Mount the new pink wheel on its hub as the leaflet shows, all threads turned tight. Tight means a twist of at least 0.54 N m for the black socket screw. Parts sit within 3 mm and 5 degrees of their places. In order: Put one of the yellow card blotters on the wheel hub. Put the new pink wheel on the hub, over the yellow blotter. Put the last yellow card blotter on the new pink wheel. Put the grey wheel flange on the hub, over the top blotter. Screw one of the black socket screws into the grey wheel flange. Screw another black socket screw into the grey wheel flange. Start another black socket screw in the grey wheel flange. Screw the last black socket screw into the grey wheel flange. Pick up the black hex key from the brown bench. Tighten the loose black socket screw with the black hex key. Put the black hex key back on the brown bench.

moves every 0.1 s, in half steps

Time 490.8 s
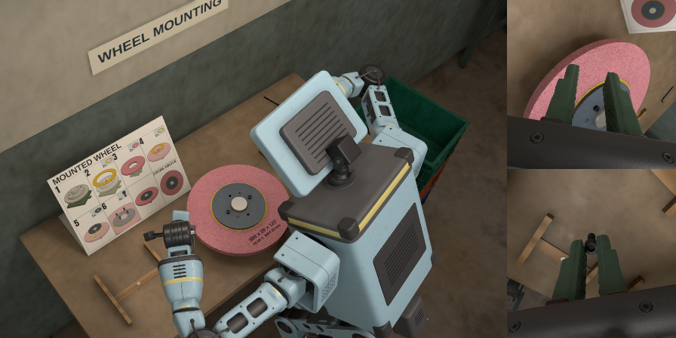C554 R562902554500600501502499600012e621861602 L469889468498581559505441581025e491858363

R439492410498538501500e381494476
R437492412500538500500e386486469
R437494412499538498500
R437498412500538500500
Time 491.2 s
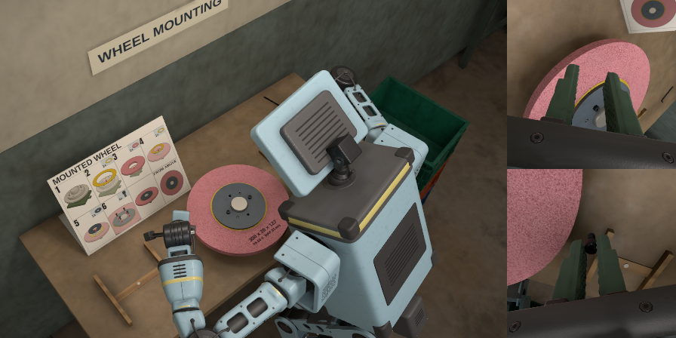C554 R550900537500600501526499597012e595858595 L469889468498581559505441581025e491858363

R438500413500536500500
R437500412498536501500
R437502412498538501500
R439502410500538500500
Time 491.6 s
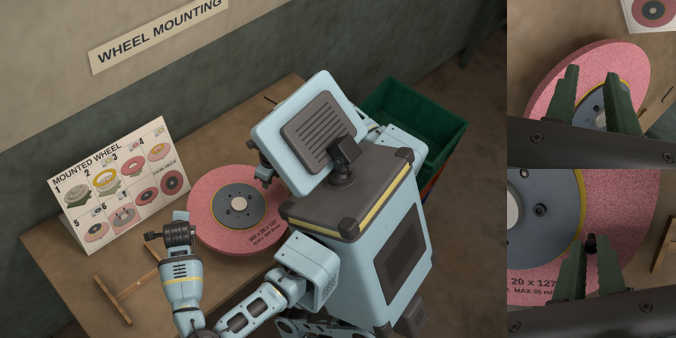C554 R535900516501600500555500584012e574857581 L469889468498581559505441581025e491858363

R438502413500536500500
R442504421501534502500
R451508431500530503500
R471520457498518501500
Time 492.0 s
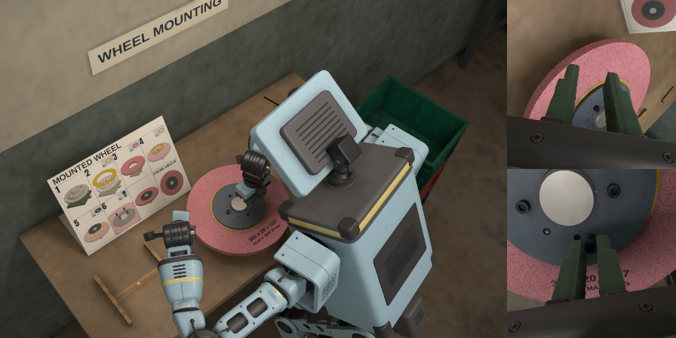C554 R523901498500600500574500567012e560856565 L469889468498581559505441581025e491858363

R488530484498508501500
R497522497
hold
hold
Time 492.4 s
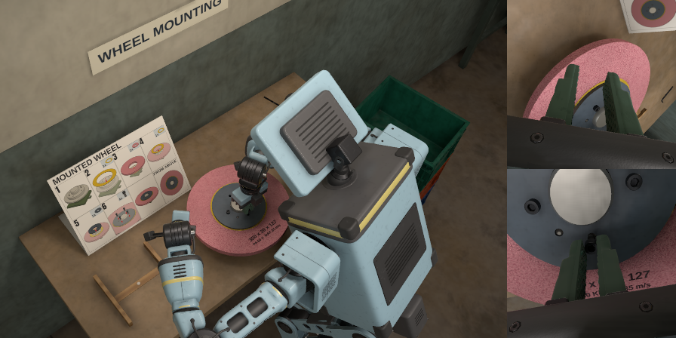C554 R521905496500600500576500565012e559859563 L469889468498581559505441581025e491858363

hold
hold
R504504499
R504506499
R504510499
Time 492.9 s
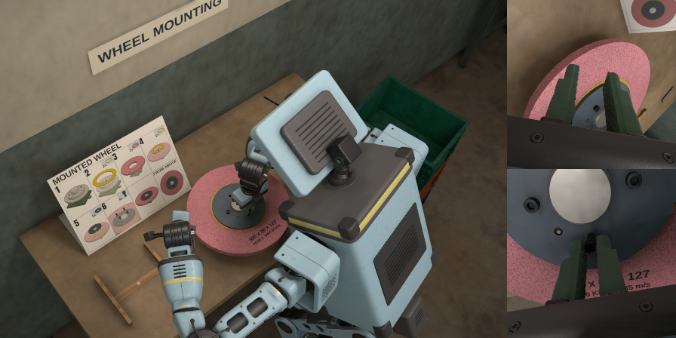C554 R521905496499600500576501565012e559859563 L469889468498581559505441581025e491858363

R503514500
R500500500
hold
hold
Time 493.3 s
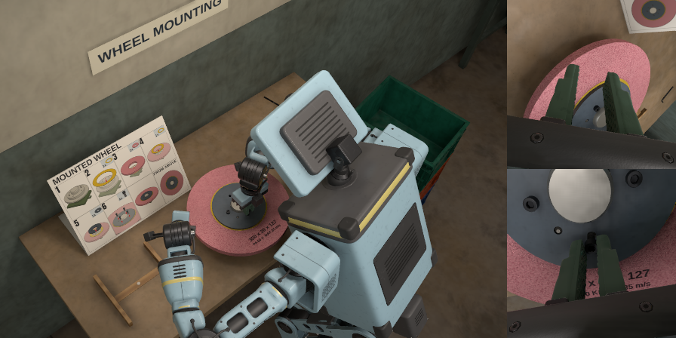C554 R521906496500600500576500565012e559859563 L469889468498581559505441581025e491858363

hold
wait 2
R501492502
R501486502
R501490502
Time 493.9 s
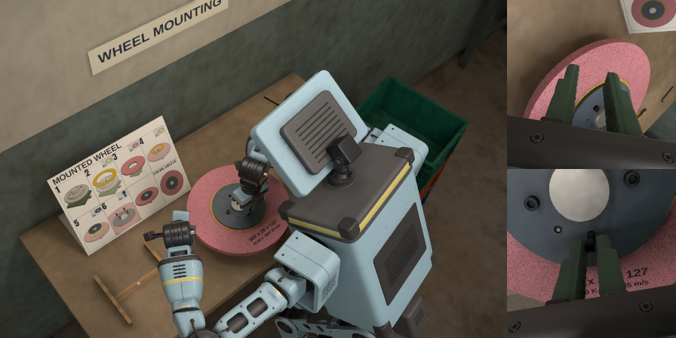C554 R522904496500600500576500565012e559858563 L469889468498581559505441581025e491858363

hold
hold
hold
R498486501501498502500
R494476505505496506500
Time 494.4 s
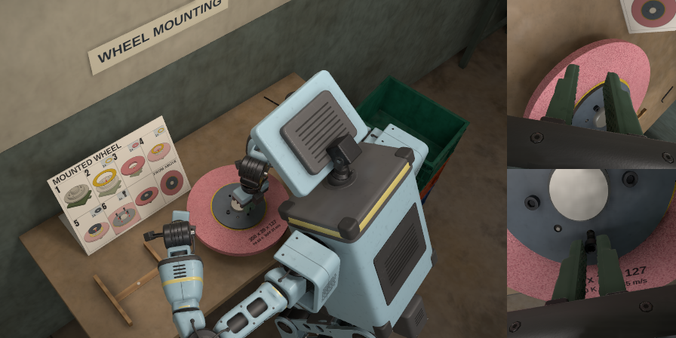C554 R522903496499600500576500565012e559857563 L469889468498581559505441581025e491858363

R485482510512492514500
R479496515517488520500
R476502521521486524500
R474502522521486527500
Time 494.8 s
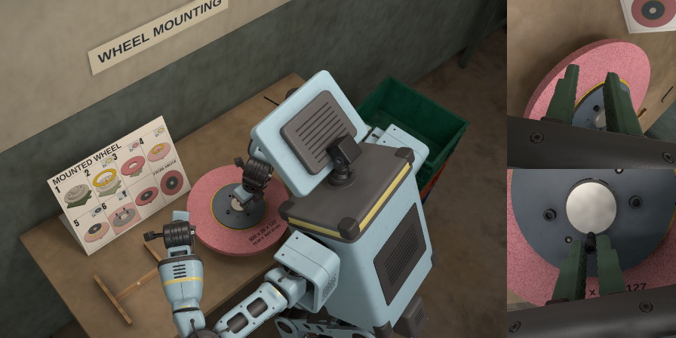C554 R518901499488599509571502570012e559852562 L469889468498581559505441581025e491858363

R473502524521486527500
R471500522522486529500
R473500521522486529500
R474500519521484527500
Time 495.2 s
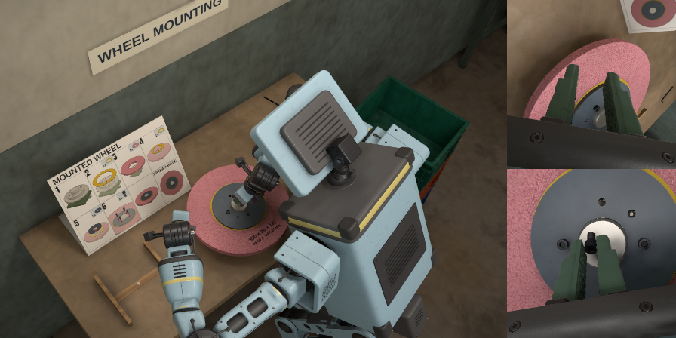C554 R512901504464590524562504579012e559848562 L469889468498581559505441581025e491858363

R474500519522484526500
R473498521522486526500
R474498519521486527500
R477498517519486526500
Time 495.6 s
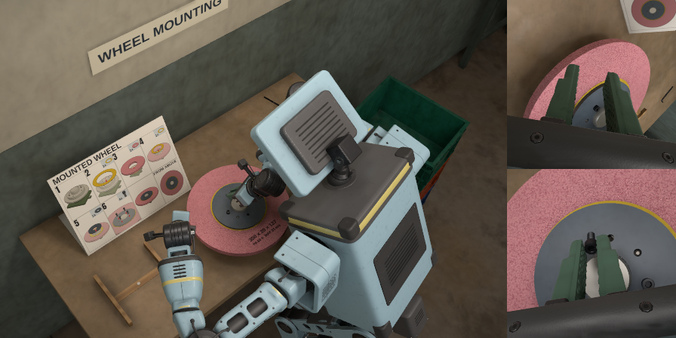C554 R506901508444576532552502586012e560846563 L469889468498581559505441581025e491858363

R482502513514488519500
R488508508510492512500
R494516505505496506500
R498520501503500503500
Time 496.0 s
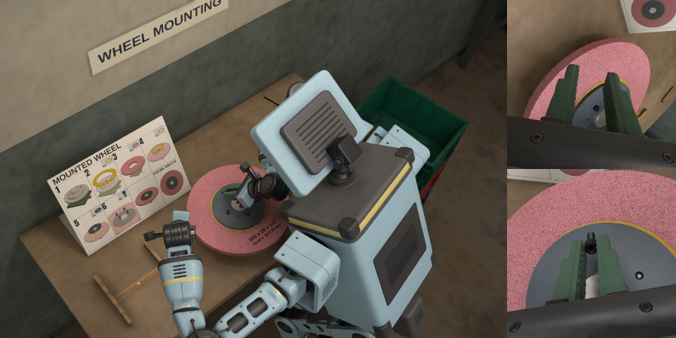C554 R503902510434567534546499589012e560846563 L469889468498581559505441581025e491858363

R500514500
R500506500
Re501494502
hold
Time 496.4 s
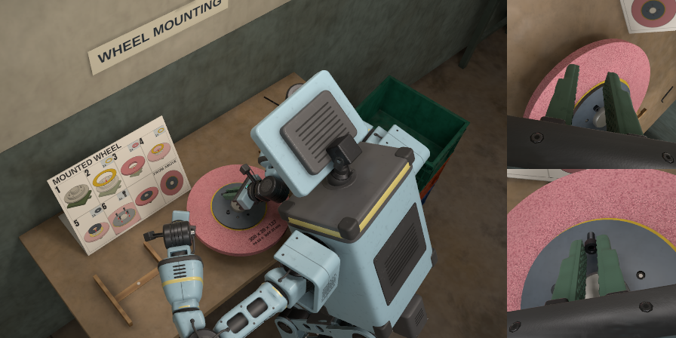C554 R503904510434567535546499589012e559847562 L469889468498581559505441581025e491858363

hold
R505504496499500498500 Le498512501
R508502493496500498500
R507500496493500492500
